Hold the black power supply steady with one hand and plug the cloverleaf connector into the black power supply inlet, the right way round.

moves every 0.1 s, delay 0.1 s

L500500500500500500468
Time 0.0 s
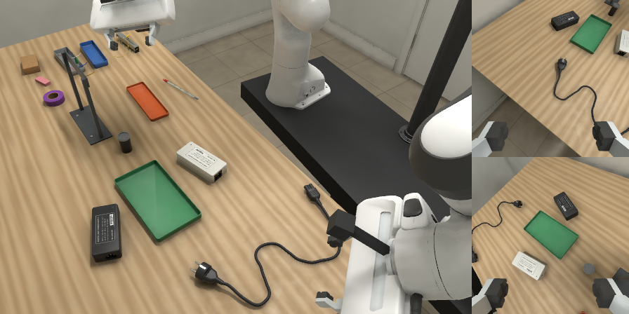C545 R442622456501563423405525519080e546549533 L532633325427563528531493595080e644550386

R498502494500499500500 L502501509499501500500
R496506485500498501500 L505501522499504499500
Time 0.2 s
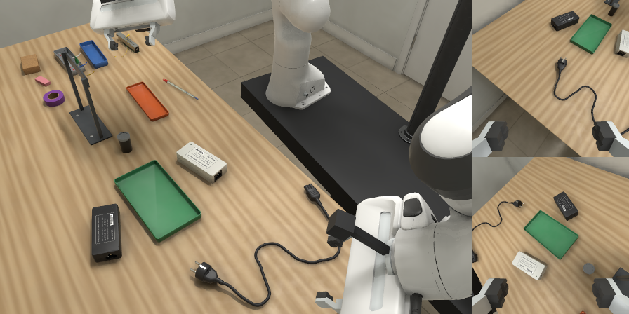C545 R441622456501563423405525519080e546549533 L532633326427563528531493595080e644550386

R494511476501497502500 L507499535498507498500
R492515470501496503500 L510496544497509497500
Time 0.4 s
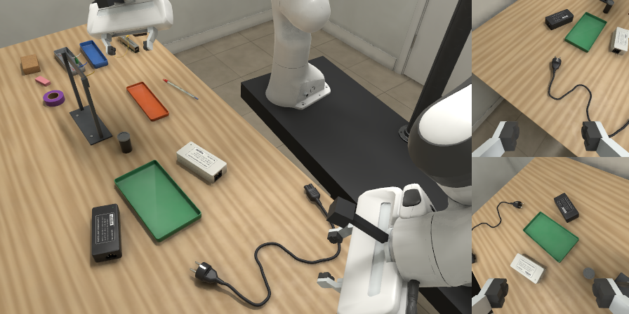C545 R440624452503563423404524517080e543549532 L533633332429564530534494594049e646551389

R491519466501495504500 L511492549496512497500
R489523466501495504500 L512490550496513497500
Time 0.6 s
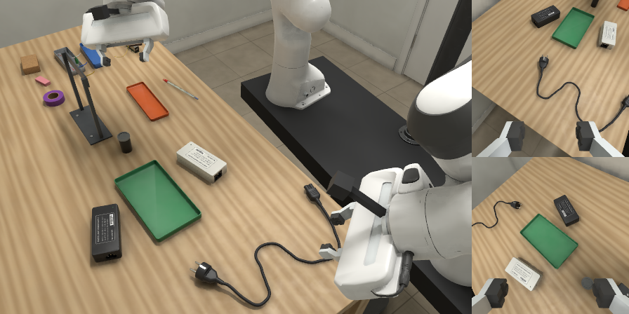C545 R438628445504564424403522513080e538549529 L536632342433566533541496591048e652553394

R489525466501494504500 L512493550496514497500
R490527467501494504500 L513498552496516497500
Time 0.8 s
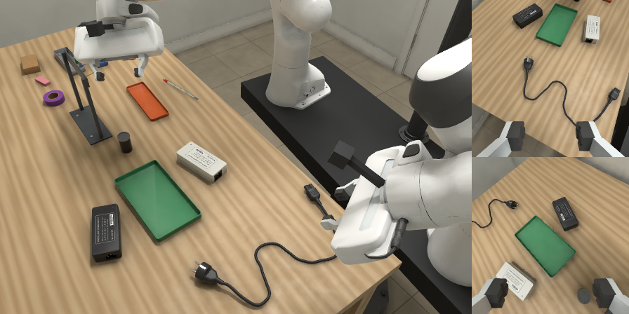C545 R436633437506565424402519509080e531550525 L538630353437568537550498587048e660557399

R490528468501494505500 L513506551496517497500
R491529468501493505500 L512514549497517497500
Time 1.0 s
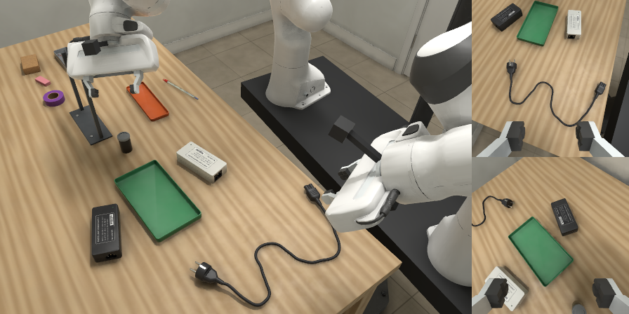C545 R433639430507566426401516505080e523552521 L541630364444571542560500580048e666561402

R491529469501493504500 L511523545497516497500
R491531470501494504500 L510530541498515498500
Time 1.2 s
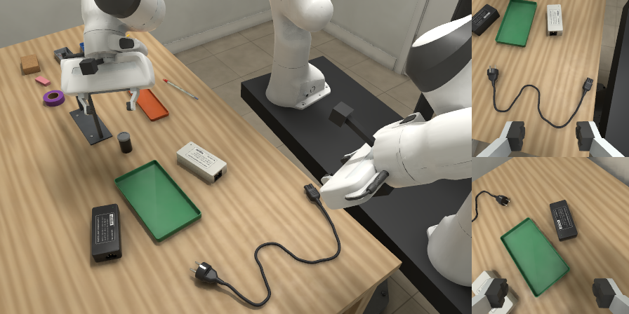C545 R431645423509567427401512499080e516555517 L544634375451573547569501572048e671563403

R492531471500494505500 L509536537499514498500
R492532472500494504500 L508541534499513498500
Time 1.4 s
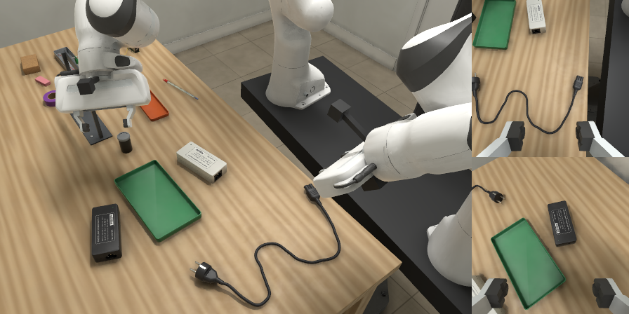C545 R430652417511568428401510494080e510559512 L546641384457575550577501564048e672564401

R492534473501494504500 L506544531499512499500
R494534474501494504500 L506545528500511499500
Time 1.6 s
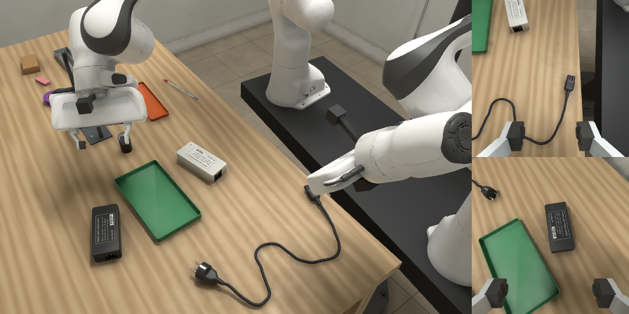C545 R428659411513569429401507489080e504564508 L548650391463576553582501557048e670561397

R494534475500494504500 L505546525500510499500
R495533478500495504500 L504546524500509499500
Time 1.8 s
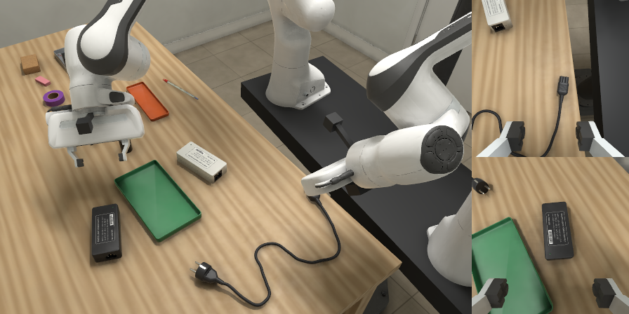C545 R426666405515570430401504484080e499570504 L549660397468576556587501550048e662556392

R497530481500496503500 L503543520500508499500
R499525485500497502500 L502538517500507500500
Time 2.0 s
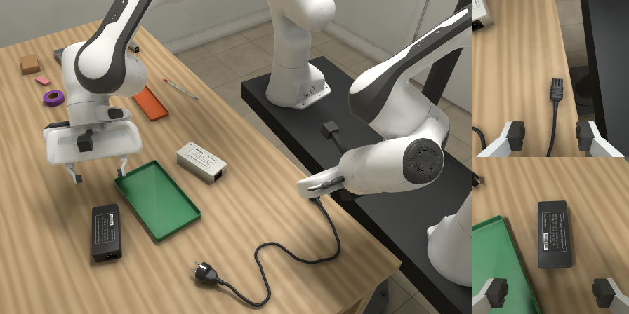C545 R425673400516571431402502480080e494575500 L550670402472577558590500544048e650551389

R499520489500498502500 L501530513500505500500
R500516492 L499523509
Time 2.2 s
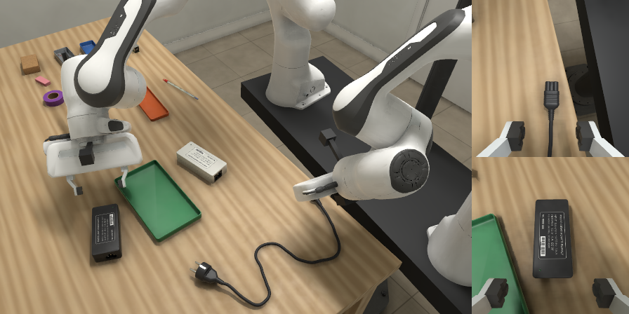C545 R425679397517571431403501477080e492580497 L550678405475577559592501539048e637549387

R501510496 L499514505
R500504498
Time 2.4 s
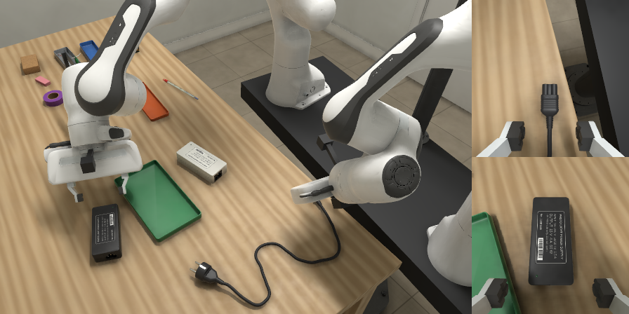C545 R425682396517571431403500477080e490583495 L550683407476577559593500538048e628549385

hold
R501500500
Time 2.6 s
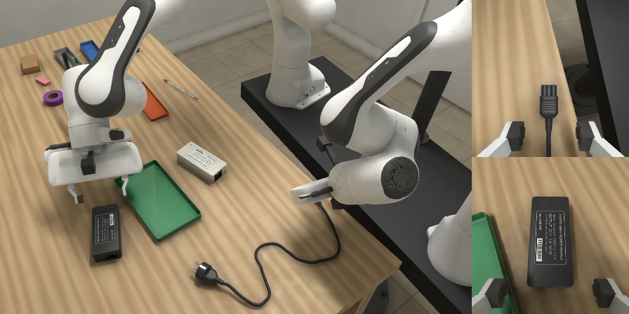C545 R425682395516571431403500477080e490583495 L550683407475577559592500538048e625549385

hold
R501504498 L499504501501501500500
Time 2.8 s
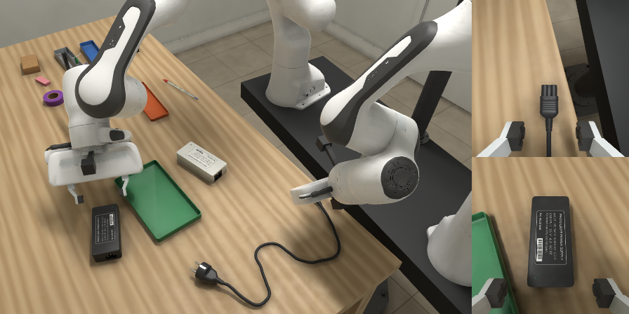C545 R425682395516571431403500477080e490583495 L550683407475577559592500538048e626549385

R501511494 L497511504
R502518492 L495518506
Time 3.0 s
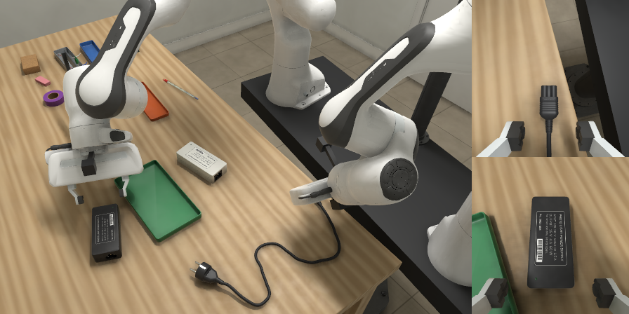C545 R425683395516571431403500477080e490584495 L550685407476576560593500537048e624549385

R503520491 L496521507
R502519492 L497520507
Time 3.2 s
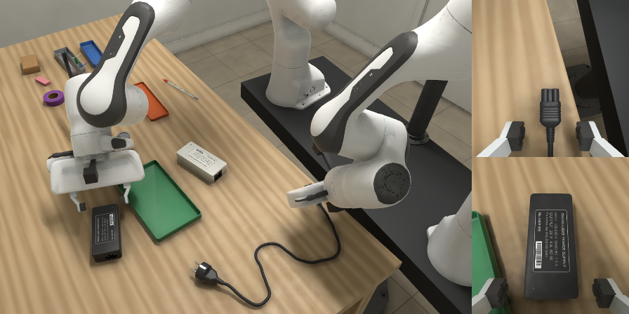C545 R426688393516571431403500477080e489586493 L548689409476576560593500537048e617550383

R502517493 L498517505
R501512495 L499512505
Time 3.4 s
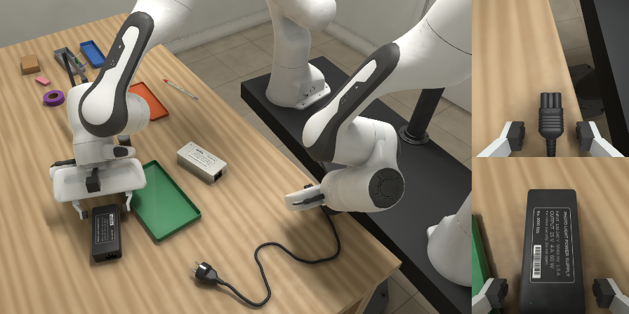C545 R426692391516571431403500477080e488590491 L548693410476576560593500537048e610552382

R501510496 L499509503
R500505498 L499506502
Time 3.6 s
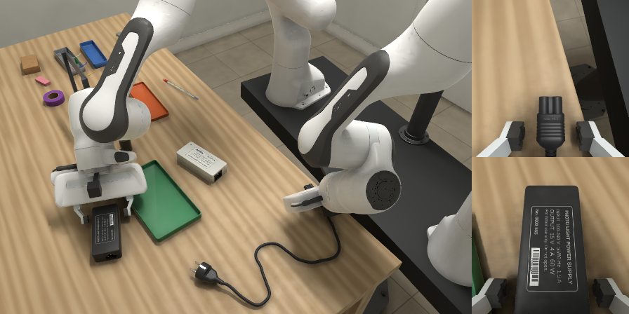C545 R427694390516571431403500477080e487592490 L548696411476576560593500537048e605553381

R500502499
hold
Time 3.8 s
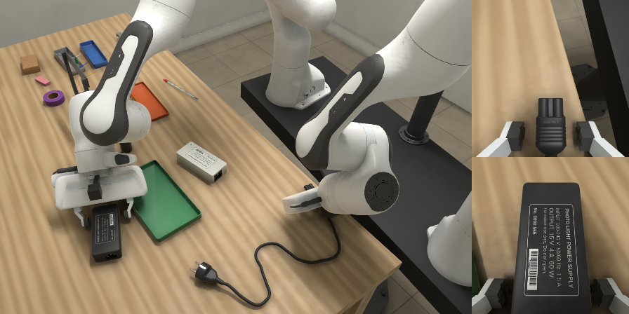C545 R427695390516571431403500477080e487593490 L547697412476576560593500537048e603554381

hold
R500500501500500500460 L500500500500500500460
R500500501500500500460 L500500500500500500460
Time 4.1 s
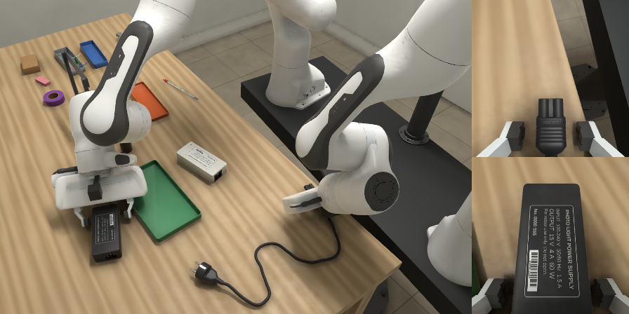C545 R427695390516571431403500477080e487593490 L547697412476576560593500537048e603554381

R500500500500500500460 L500500500500500500460
hold
L500500500500500500460
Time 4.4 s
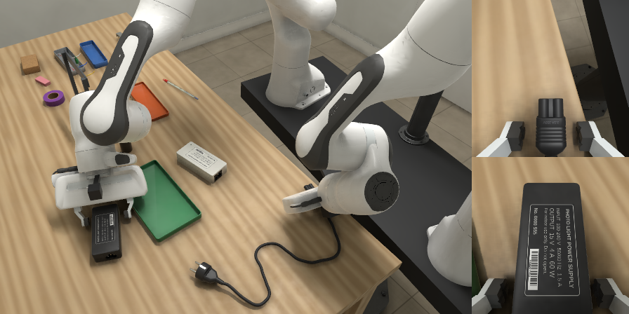C545 R427695390516571431403500477080e487593490 L547697412476576560593500537047e603554381

L500500500500500500474
hold
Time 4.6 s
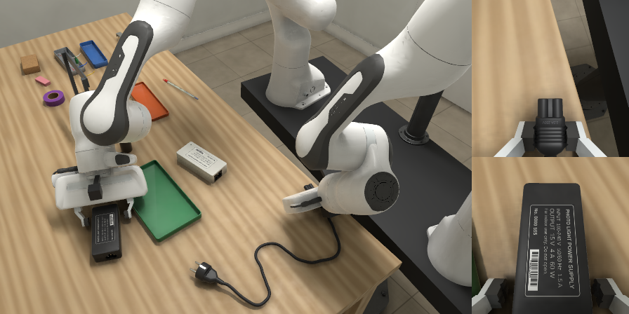C545 R427695390516571431403500477080e487593490 L547697412476576560593500537026e603554381

R500500500500500500460
R500500500500500500460
